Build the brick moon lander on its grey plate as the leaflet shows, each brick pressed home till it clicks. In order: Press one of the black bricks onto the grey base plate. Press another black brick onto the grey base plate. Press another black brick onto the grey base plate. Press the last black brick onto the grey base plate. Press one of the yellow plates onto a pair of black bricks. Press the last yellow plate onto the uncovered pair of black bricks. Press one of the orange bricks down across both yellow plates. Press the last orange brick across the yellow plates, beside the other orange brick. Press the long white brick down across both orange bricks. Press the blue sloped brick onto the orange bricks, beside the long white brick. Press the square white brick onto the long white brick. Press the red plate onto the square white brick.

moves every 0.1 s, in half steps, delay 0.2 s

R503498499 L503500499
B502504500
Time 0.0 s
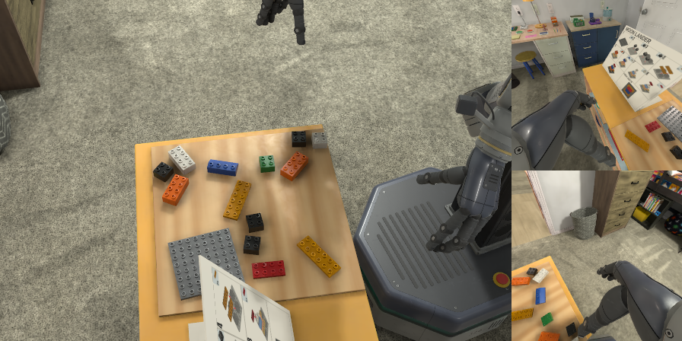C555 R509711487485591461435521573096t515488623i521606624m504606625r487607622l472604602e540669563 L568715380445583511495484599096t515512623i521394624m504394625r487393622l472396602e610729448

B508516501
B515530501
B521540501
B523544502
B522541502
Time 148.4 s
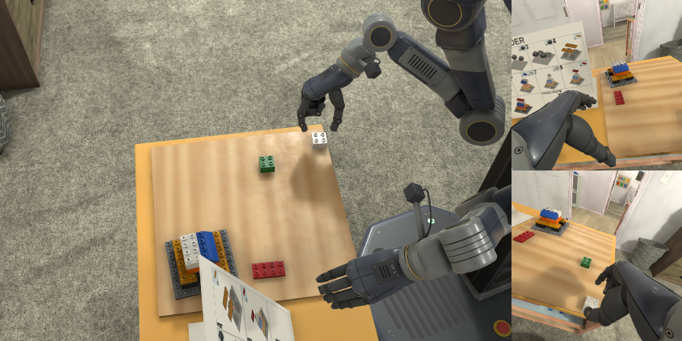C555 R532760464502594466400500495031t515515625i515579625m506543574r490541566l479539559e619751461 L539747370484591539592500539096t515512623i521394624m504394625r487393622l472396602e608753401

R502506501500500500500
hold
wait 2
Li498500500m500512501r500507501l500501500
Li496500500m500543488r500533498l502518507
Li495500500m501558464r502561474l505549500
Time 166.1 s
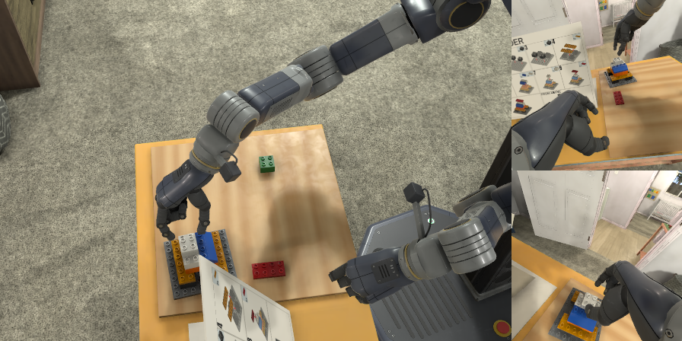C555 R465741386508594467403501477025t516519624i515574625m506543572r490540563l478540557e527725469 L539747370484591539592500538031t515485625i515421625m506456574r490460567l479461560e607753403

Rr500500502
Rr500500502l501500501
R503500499l501500501
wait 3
Rt499498501i500502501
Rt499492502i499510502
Rt500482502i500520501
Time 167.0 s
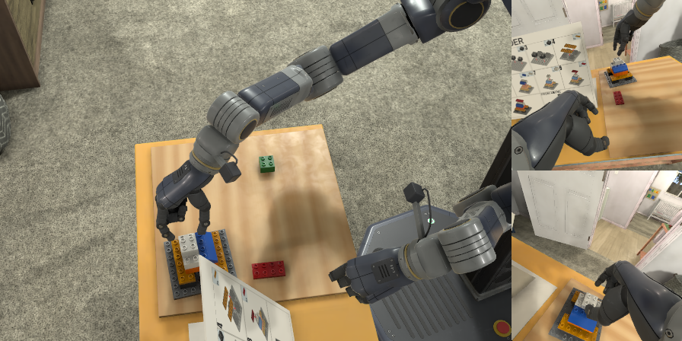C555 R465742386508594467403501477028t515518625i515576626m506544574r490541566l479539559e527725469 L539747370484591539592500538031t515485625i515421625m506456574r490460567l479461560e607753403

Rt500475499i500523499
Rt500478497i501520497
hold
hold
hold
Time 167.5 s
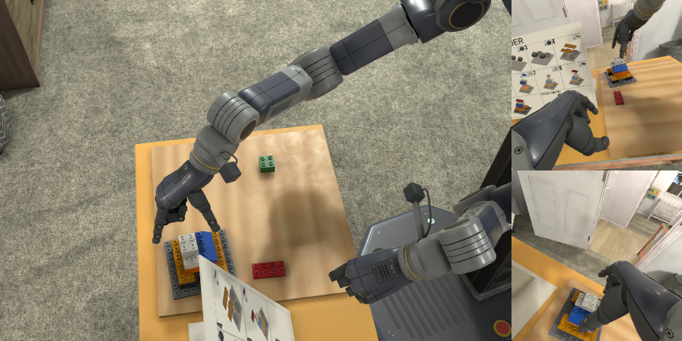C555 R465742386508594467403501477070t515489623i515604624m506544574r490541566l479539559e527725469 L539747370484591539592500538031t515485625i515421625m506456574r490460567l479461560e607753403

hold
R506500500500496500500
R513502501500488500500
R520504499501480503500
R525506497501474503500t500504501i499496501e501504513
R529508497501470503500t500511501i500488501e500504515
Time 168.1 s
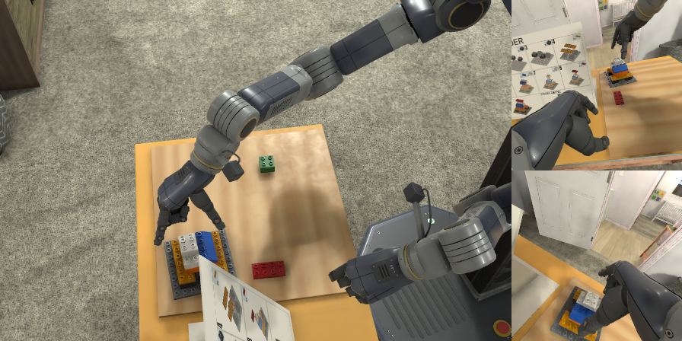C555 R467742386510594469405500468071t515488623i515604624m506544574r490541566l479539559e528726471 L539747370484591539592500538031t515485625i515421625m506456574r490460567l479461560e607753403

R531510497501468503500t500514501i500488501
R534512496502466501500t500512498i500491498
R532514496502464501500t500510493i500491489
R531516497501466503500t501512485i501489482
R531518497499466502500t501510485i501491485
